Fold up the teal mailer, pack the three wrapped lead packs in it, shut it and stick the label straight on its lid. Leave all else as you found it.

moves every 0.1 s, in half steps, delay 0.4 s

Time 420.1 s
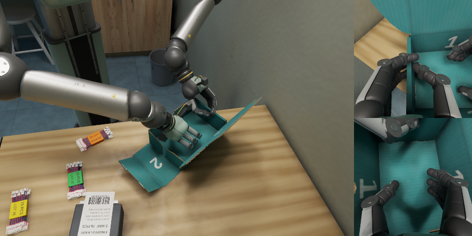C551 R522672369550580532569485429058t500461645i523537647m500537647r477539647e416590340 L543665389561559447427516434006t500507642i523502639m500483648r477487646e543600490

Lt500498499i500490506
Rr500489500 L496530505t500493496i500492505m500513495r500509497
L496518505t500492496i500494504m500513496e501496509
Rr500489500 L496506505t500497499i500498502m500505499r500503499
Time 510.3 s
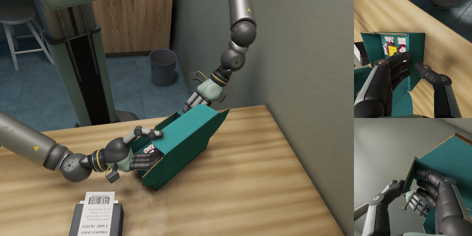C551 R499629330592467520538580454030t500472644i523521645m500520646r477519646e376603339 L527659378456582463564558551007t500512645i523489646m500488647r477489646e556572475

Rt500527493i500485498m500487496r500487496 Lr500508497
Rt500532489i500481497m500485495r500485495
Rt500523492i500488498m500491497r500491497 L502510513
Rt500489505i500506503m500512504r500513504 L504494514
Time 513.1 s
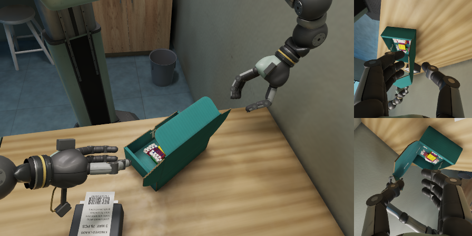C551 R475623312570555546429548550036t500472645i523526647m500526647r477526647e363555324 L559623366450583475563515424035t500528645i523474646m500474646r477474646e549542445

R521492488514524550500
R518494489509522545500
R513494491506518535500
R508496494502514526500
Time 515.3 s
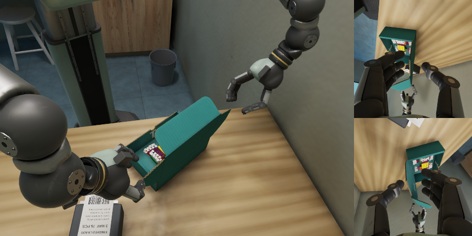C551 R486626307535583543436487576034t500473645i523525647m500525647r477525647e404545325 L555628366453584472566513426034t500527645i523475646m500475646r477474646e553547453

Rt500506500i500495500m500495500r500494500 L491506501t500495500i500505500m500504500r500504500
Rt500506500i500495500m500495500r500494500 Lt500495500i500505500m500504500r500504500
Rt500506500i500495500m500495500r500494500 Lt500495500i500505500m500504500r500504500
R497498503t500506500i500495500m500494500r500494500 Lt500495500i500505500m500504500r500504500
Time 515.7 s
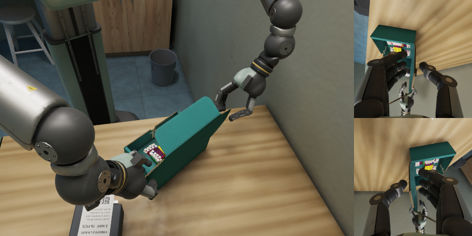C551 R492635310534584542431492572021t500480645i523519647m500519647r477518647e409549326 L548637365458584466572509431023t500521645i523481647m500480646r477479646e555553460

Rt500506500i500495500m500494500r500494500 Lt500495500i500505500m500504500r500504500
Rt500506500i500495500m500494500r500494500 Lt500495500i500505500m500504500r500504500
Rt500503500i500495500m500494500r500498500 L497498501t500494500i500505500m500504500r500504500
Rt500502499i500497500m500498500r500497499 Lt500500499i500505500m500504500r500504500
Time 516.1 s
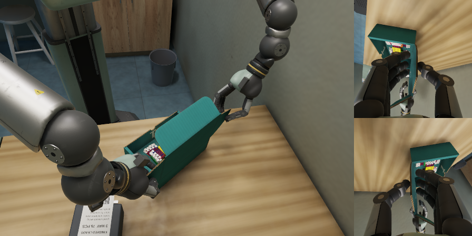C551 R492636310535584542432492572009t500486645i523513647m500513647r477511647e408549326 L548637365458584465572508431014t500516645i523487647m500484646r477484646e555553460

Rt500508496i500497498m500497498r500494497 Li500504500m500504500r500505500
Rt500515493i500495497m500494497r500491496 Li500500499m500504500r500505500
Rt500519490i500493496m500491495r500489495 Lm500504500r500505500
Li500501500m500499500r500499500
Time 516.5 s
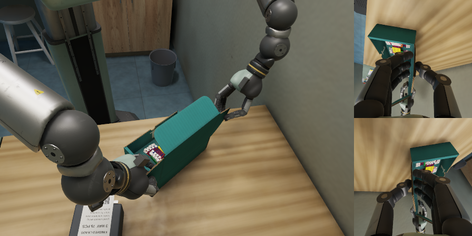C551 R492636310535584542432492572000t500490646i523508647m500508648r477508648e408549326 L548637365458584466572508431004t500511645i523492647m500489646r477488646e555553460

Rt500517491i500492497m500491496r500489495 Lt500493498i500505499m500502499r500502499
R496496501 Lt500487494i500508497m500504497r500505497
L498496499t500484493i500509496m500507497r500507497
Li500509496r500507497
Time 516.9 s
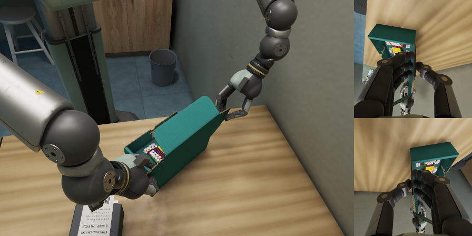C551 R492636310535584542431492572000t500492645i523507646m500507646r477507647e408550326 L548637365458584466572508431003t500513645i523494647m500493646r477493647e555553460

Li500509496
hold
R497498501
R494498505500506500500 L496498505500494500500i500510496
R491498510501518503500 L491498510500482500500
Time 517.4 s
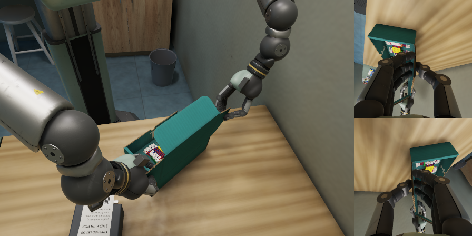C551 R492636310535584542431492572000t500492645i523507646m500507646r477507647e408549326 L548637364458584466572508431000t500510644i523495646m500494645r477494646e555553459

R486496512501526503500 L484496512502474501500
R485496516499528502500 L483494514502472501500
R486496517499528502500 L482496511503472499500
R488496517500528500500 L482498511500472500500
R491496516500528500500e461504492 L482498509498472499500i500507497r500509496
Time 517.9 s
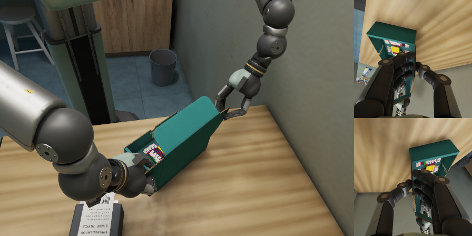C551 R491636311538584539440491579000t500492645i523507646m500507646r477507647e401550324 L547637366462584462580509440000t500510644i523496646m500494645r477493646e557555465

R492498519500526500500e465506498 L481498509500472500500
R494496521501526498500 L479498508498472499500
R493498523501528496500 L477498507496472499500
R492498525499528496500 L475498507496472499500
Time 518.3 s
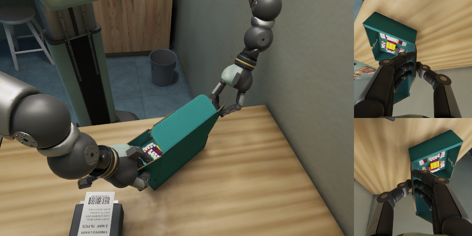C551 R489635314544585529458491590000t500492645i523506646m500507646r477508647e389552322 L544637368471585455591509458000t500511644i523497646m500494645r477493646e558557473

R494498525499526496500 L475500505496474499500
R496498526500526494500 L474500504494474498500
R498498527498526493500 L474502502494472498500
R498500527499526491500 L474502502492472498500e499504502
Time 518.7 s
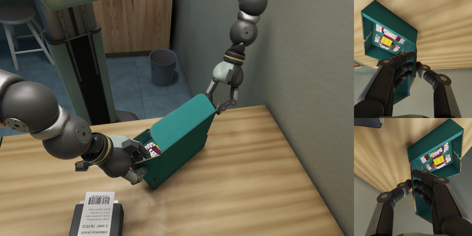C551 R487636317550584521475491596000t500492645i523506646m500507646r477507647e382554322 L541636369481584449597508476000t500511644i523497646m500495645r477493646e558559478

R498500527499526491500 L472502502490474497500e499508502
R498502527499526491500 L472504502490474497500
R500502527497526489500 L475506501490474497500
R502504528498526487500 L473506498489474496500
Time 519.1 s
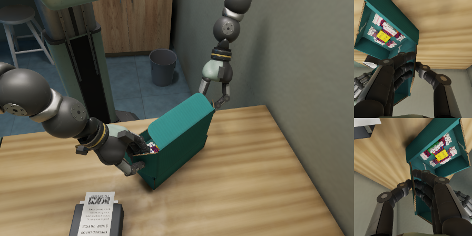C551 R486636322556582507497493600000t500492645i523508646m500507646r477506647e373558322 L536637371495582443600506499000t500511644i523496646m500495645r477494646e558561482

R502504528498526487500 L473506498486474498500i500509496r500506497
R499506529498524485500i500490495r500492496e492516504 L473508500486474498500
R501506530496524484500e494522505 L473508498486474498500
R502508528496524484500e496530505 L474508496485474495500
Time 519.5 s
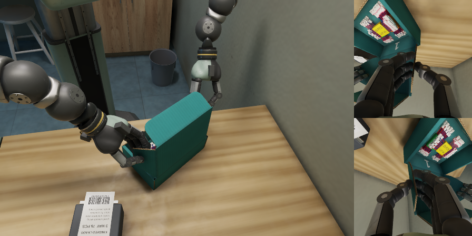C551 R486637326562578494518494598000t500492645i523508647m500507646r477505647e368562323 L532638371509578438598504520000t500511644i523495647m500495645r477495646e558564482

R502508528497524482500e498536508 L476510497483476495500i500511495r500504498
R502510526498524480500e498536508 L473512498482476497500
R502510526496522480500 L473512498480476496500
R502510526495516484500 L470512495483484495500e494512467
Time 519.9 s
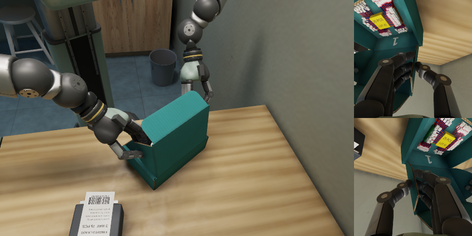C551 R486639330567571479536493593000t500492645i523509647m500507647r477505646e366566324 L528640371524571433592506539000t500511644i523494647m500495645r477496645e556570480

R498512520491506487500e494540513 L477514499486492491500e500482452
R495512515489500488500i500487495r500494498e485540514 L484514504488500490500i500514494r500501500e502466438
R493512515489498488500e486540517 L486516506489502488500e496462419
R494512513489498488500e491536516 L493512508490502486500e487470406
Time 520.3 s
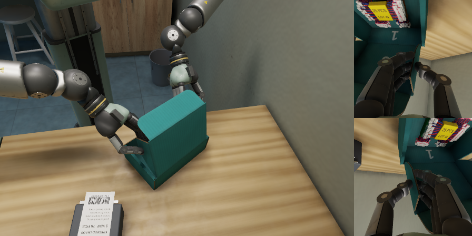C551 R486641334571561466551489586000t500492645i523510647m500507647r477505646e365574326 L523642370537561430584510553000t500511644i523493647m500495645r477497645e555576476

R496512513488496490500e498532514 L496512507490502486500e475498411
R496512513488496490500 L494514506490502486500e470530428
R496516513488496490500 L488514505490504486500e470572470
R496516513486498490500 L490514505490502486500e470604516
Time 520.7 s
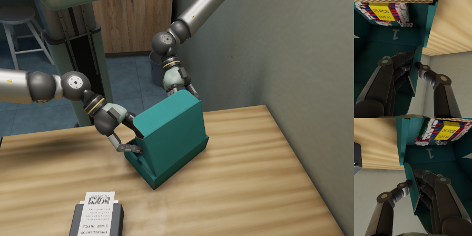C551 R485643336576552460551491586000t500492645i523510647m500507647r477504647e362582329 L521644372542552426584510554000t500511644i523493647m500495646r477497645e554568461

R496516513485496489500 L495516509488502484500i500514493m500505498r500503498e472616558
R495520511482492490500 L498518512488506479500e471604575
R491518508481486494500 L500516513493512477500e482562564
R491516503479482500500t500516492i500486493 L501514511499516477500e495526551
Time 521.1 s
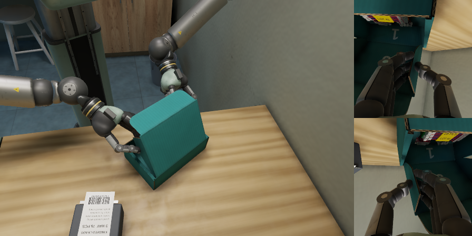C551 R483646337579543457550494586000t500492645i523510647m500507647r477505647e362588332 L520647373545544422585507553000t500511644i523493648m500495646r477497645e548582455

R495510503485486502500 L500508506501514484500e503506532
R499506504
hold
hold
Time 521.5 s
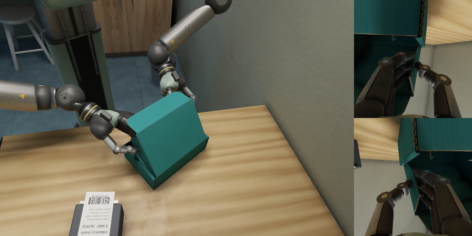C551 R481648338584534458544503590000t500492645i523510647m500507647r477505647e361591334 L520650375545533417588498547000t500511644i523494647m500495646r477497645e544596469

Rt500511495i500491496m500494497r500496498
R503502505497496501500t500502499i500498499m500498499r500499499
Rt500499500i500501500m500501500r500501500
hold
Rt500499500i500501500m500501500r500501500
R501502503m500501500r500502500
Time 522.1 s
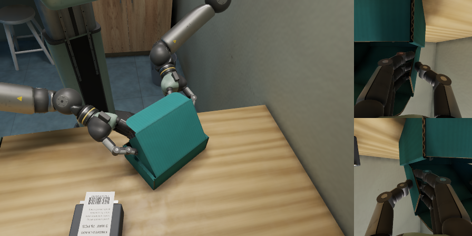C551 R481649338585532459542505591000t500492645i523510647m500508647r477505647e361591334 L520651376543532416589495544000t500511644i523494647m500495646r477497645e545596471

Rt500497500i500503500m500504500r500504500
Rt500493500i500506500m500507500r500510500
Rt500491499i500505499
Rt500492499i500502499
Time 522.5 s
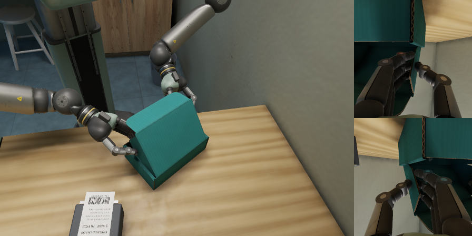C551 R481649338586533460541506591002t500489645i523512648m500509647r477506647e361591334 L520651376543532416589495544000t500511644i523494647m500495646r477497645e545596471

Rt500496500
Rt500501500
R489494507t500500501i500502500m500502500r500502500
R464486522r500502500
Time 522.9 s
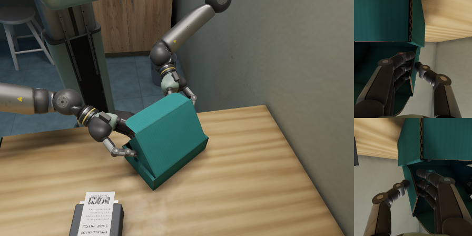C551 R481649338586533460540506591016t500481645i523516647m500515647r477515647e361591334 L520651376543532416590495544000t500511644i523494647m500495646r477496645e545596471

R439478536t500498500i500503500m500503500r500503500 Li500514492m500504498
R425478540t500498500m500503500r500503500
R421480526499498504500r500502500e438468506
R426484488499488518500t500496500i500504500m500504500r500504500e422416495
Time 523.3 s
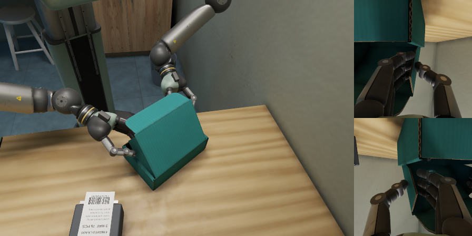C551 R478648340586533460540506591019t500480645i523517647m500517647r477517647e358591335 L520651376543532416590495544000t500511644i523494647m500495646r477496645e545596471

R436482455501478532500t500493500i500507500m500507500r500507500
R454470446501474536500t500490500i500510500m500510500r500510500
R470458453501476532500t500489500i500511500m500511500r500511500
R487446460501476532500t500488500i500512500m500512500r500512500
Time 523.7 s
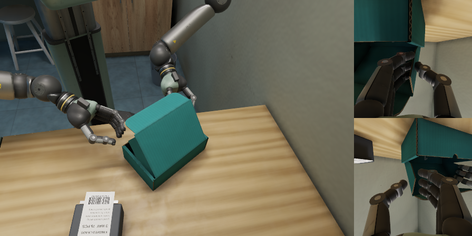C551 R462644344585538463536509593024t500478645i523520647m500520647r477520647e344582336 L520651376543532416590495544000t500511644i523494646m500495646r477496645e545596471

R509434471503474532500t500490500i500510500m500510500r500510500
R525424474503472532500
R541424483504470535500
R555422492505466537500e606444441 Le500500500
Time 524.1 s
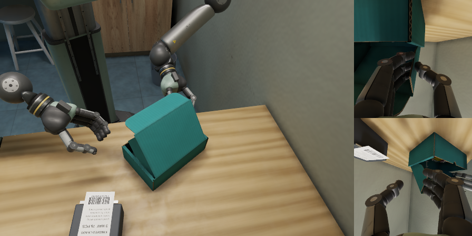C551 R455638336580556477519514597044t500469645i523530647m500530647r477530647e331564338 L520651375543532416590495544000t500511644i523494646m500495646r477496645e545596471

R572440512508462536500e635440441
R584466534508462536500
R590490549508460534500
R589502552511460533500
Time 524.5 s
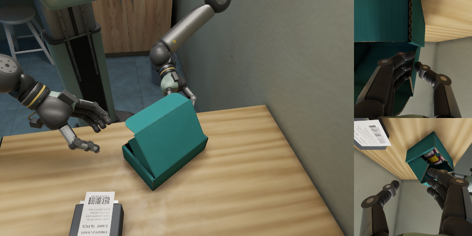C551 R462622332564577498489512599059t500461645i523538647m500538647r477538647e342551330 L520651375543532416590495544000t500511644i523494646m500495645r477496645e545597471

R587510556511458531500
R584510555513460527500
R576510551514462523500
R566510543514466521500
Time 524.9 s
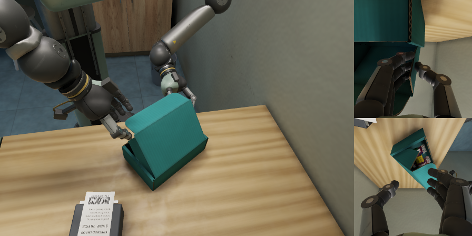C551 R479618340540590520459498591060t500461645i523538647m500538647r477538647e377542322 L520651375543532416590495544000t500511644i523494646m500494646r477496645e545597471

R552508535512474516500e623488550
R536504526507484511500
R519500514503490505500
R503500505
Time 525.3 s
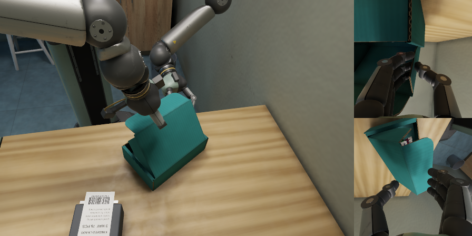C551 R496621351514592538437479575060t500461645i523538647m500538647r477538647e412539329 L520651375543532416590495544000t500510644i523494646m500494646r477496645e545597471

hold
hold
hold
hold
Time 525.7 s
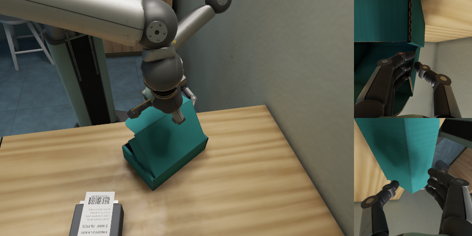C551 R501621354506591542432473569060t500461645i523538647m500538647r477538647e424537335 L520651376543532416590495544000t500510644i523494646m500494646r477496645e544597471

R497500501
R497500501
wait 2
R495510509502502501500i500499500m500499500r500499500 Lt500484492i500517492m500507497r500507497
R491522516t500501500r500498500 Lt500477487i500521489m500511495r500511495
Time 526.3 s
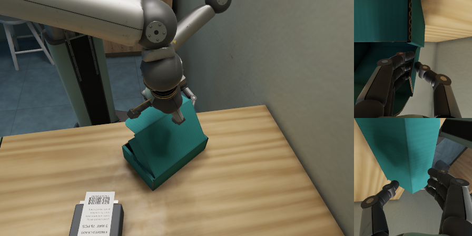C551 R501622354506591542433473569060t500461645i523538647m500538647r477538647e423537334 L520651376543532416590495544000t500510644i523494646m500494646r477496645e544597471

R488528519502502501500t500504499i500498499m500498499 Lt500476486r500512494
R487528521t500502500i500499500 Li500521488m500511495
R489522515500502500500t500503500i500499500r500498500 Lt500476486
R490516512499502497500t500509499i500495500m500495500r500495499
R493512508497502497500t500503500i500497500m500497500r500497500
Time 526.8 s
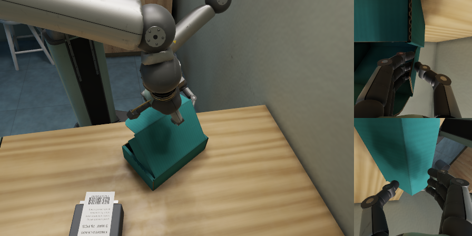C551 R500625356506590542433472569059t500461645i523538647m500538647r477538647e423541333 L520651375543532416590495544000t500510644i523494646m500495645r477497645e545597471

R493510508497500497500t500504499m500498500 Lt500481490i500516492m500509496r500509496
Rt500504500r500499500 Lt500493498i500506498m500503499r500503499
R494504505500500500500t500499500i500498500m500499500 Lt500501500i500499500m500499500r500499500
Rt500499501
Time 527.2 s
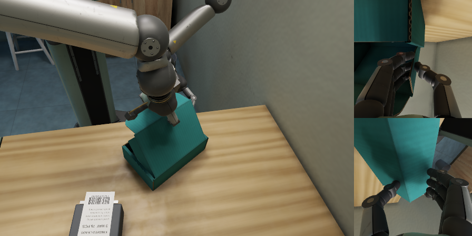C551 R499630359508590542434473570051t500466645i523535646m500534646r477534647e420543332 L520651376543532416590495544000t500510644i523494646m500495645r477497645e544597471

Rr500499500 Lt500501499i500500499
Ri500498500 Li500500499m500499499r500499499
Lt500503500i500498500m500497500r500497500
Lt500506500i500492499m500492500r500491500
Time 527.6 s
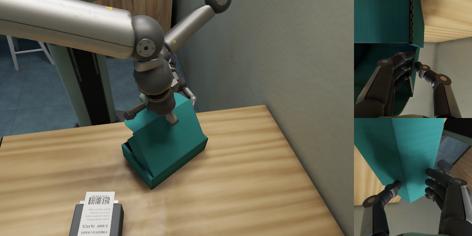C551 R498630359509591540434475571049t500467644i523534646m500534646r477533647e419544331 L520651376543532416590495544000t500511644i523493647m500494646r477496645e544597471

Lt500508501i500491500m500493501r500491502
Lt500505501i500494500m500494501
Ri500501500 L494498506m500496501r500495502
Ri500501500 L480488531t500502500i500498500m500496500r500496500e492518531
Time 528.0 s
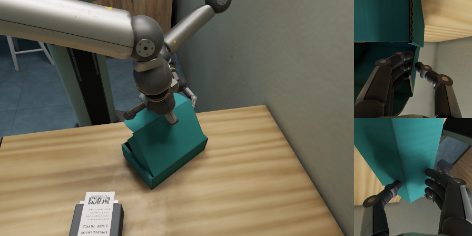C551 R498631359509591540434475571049t500466645i523532647m500533646r477533647e419544331 L520651375543532416590495544007t500514644i523490646m500490646r477492645e545597471

Ri500501500 L465478558t500501500i500498500m500497500r500496500e483536562
Ri500499500 L462476576t500502500i500497500m500496500r500496500e472544590
Ri500499500 L468480576499500502500t500499500i500502500m500501500r500501500e474534605
L493486556505506518500t500496500i500505500m500504500r500504500e508474609
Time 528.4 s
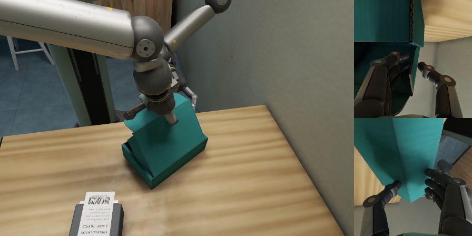C551 R498631359509591541434475571049t500466645i523533646m500533646r477533647e419544331 L518650378543532416590495544018t500519645i523483646m500484646r477484647e544598474

L517492533510512535500e550402597
L529496521515512540500t500496500i500505500m500504500r500504500
L527500521515510538500t500496500m500505500r500504500
L526500518516508536500t500499500i500501500m500501500r500501500
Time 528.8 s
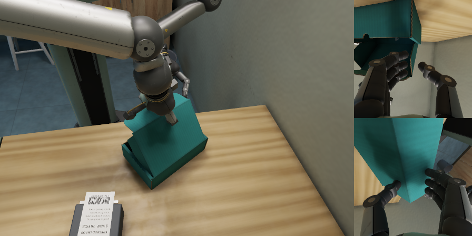C551 R498631360509591541434475571050t500465645i523532647m500533646r477533647e419544331 L513646393540536416591499542018t500519645i523484647m500483646r477483646e541602495

L525502514518508537500t500490496i500505498m500505498r500505498
L529504509520508538500t500498500i500501500m500501500r500502500
Rt500501499 L528508496524506539500t500496499i500502500m500502500r500502500
L527510479529506542500t500504502i500499501m500498501r500498501
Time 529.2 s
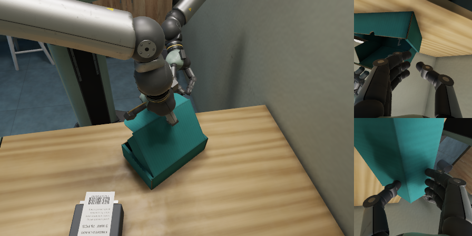C551 R498631360509591541434475571050t500465645i523532647m500533646r477533647e420544331 L519646396521553418591521536010t500515645i523488647m500488646r477487646e550577510

Rt500502499 L524510470531506543500t500500501i500501500m500501500r500501500
L519510464533504542500t500493498i500504499m500504499r500504499
L514510462534502540500t500501500i500499500m500500501r500500501
L512508462534502540500t500502501m500499501r500499501e520490401
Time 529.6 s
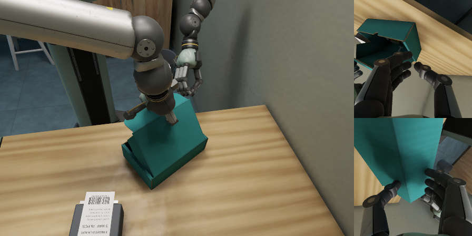C551 R498631360509591541434475571050t500465645i523532647m500533646r477533647e420544331 L524648396498569428584540537004t500511644i523490646m500489646r477489646e553565512

L510508461536502538500
L510510461537502535500m500499500r500499500
Rt500502500 L494522465526502523500
L476534470510500509500
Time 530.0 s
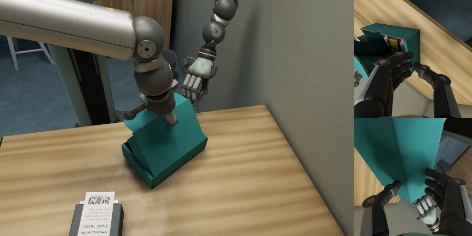C551 R498631360509591541434475571049t500466644i523532647m500533646r477533647e420544331 L527651388474580446570554547003t500511644i523490646m500490647r477490647e557563495

L474534484
Rt500501501 L487522494
R494504505492500491500 L496518499
R492514506483500482500 L498516499
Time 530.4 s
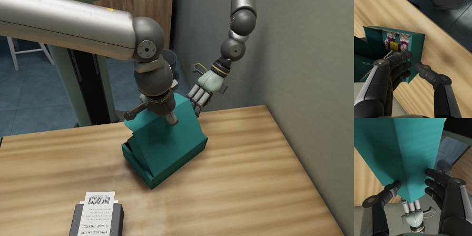C551 R498631359509591541434474571049t500466644i523533647m500533646r477533647e419544331 L526656380458583462560556557005t500512645i523489646m500489647r477489647e557565477

R492518506477500478500 L496514499
R492520504476500476500m500499500
R495524503476500476500 Li500500501
R496528501476500476500t500501500r500499500
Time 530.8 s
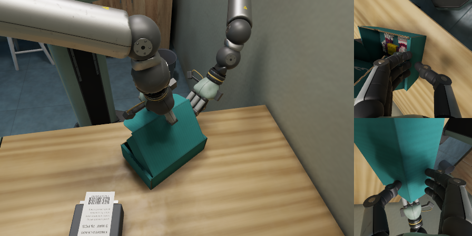C551 R498632360514593535433483572048t500467645i523533647m500533646r477532647e416544329 L525660380458582461560557556006t500512645i523489646m500489646r477489647e557567476

R498528499478500476500t500502499
R501530496476500476500t500507499i500497500m500498500r500497500
R499526496475500478500 Lr500501500
R496524501475502478500t500505499i500495500m500497500e489518496
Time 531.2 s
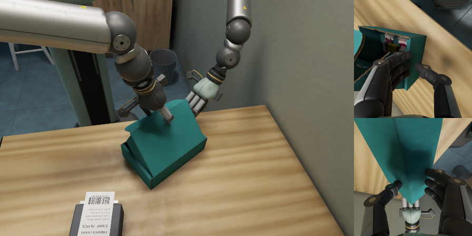C551 R497637361530594517432509573047t500467645i523533646m500532646r477532647e408547326 L525660380458582461560557556006t500512645i523489646m500489646r477488646e557567475

R492524504476502476500i500494500m500497500r500497500e485522493
R492526504476500476500t500503500i500493500m500497500 Li500500501
R490528505481500481500r500497500 Lm500501501r500502500
R487530509489500488500t500503500m500498500
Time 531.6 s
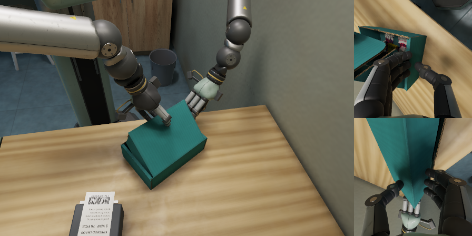C551 R497643361546589500435533569040t500472644i523532646m500531646r477530647e405551325 L525660380458582461560557556006t500512645i523489646m500489646r477488646e557567475

R489526507500500500500t500504499i500495499m500498499r500498499
R489524507511500512500
R493514502513500512500m500498500
Rr500499500
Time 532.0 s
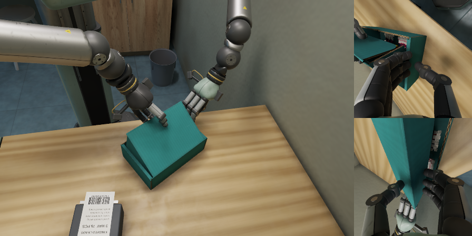C551 R496648362557581489441550563037t500473645i523529647m500528646r477527647e402557325 L525660380458582461560557556006t500512645i523489646m500489647r477489647e557567475

hold
hold
R496506501508500509500t500503500i500497500
R495508503516500515500t500501500i500499500
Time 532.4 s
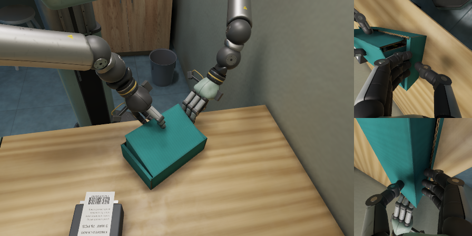C551 R495651364552585494439543566036t500472644i523530647m500526646r477525646e403558325 L525660380458582461560557556006t500512645i523489647m500489647r477488647e557567475

R495506503519502519500t500500499i500501500m500501500r500501500 Lm500501500
R494506505519502519500t500501500i500501500m500501500 Lr500503499
R491514508518502516500t500501500
R489522509515500513500i500501500m500501500r500501500
